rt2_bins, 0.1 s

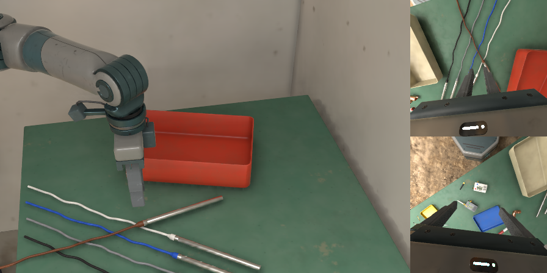R 634 127 1029, 0 0 -100, 0 100 0, 128. L 381 625 919, 4 2 -100, -54 84 0, 29. Camera 871 -61 1727, -35 70 -63, 89 46 1

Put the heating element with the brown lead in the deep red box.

0 128 128 128 128 128 128 0 130 137 120 128 127 143 198
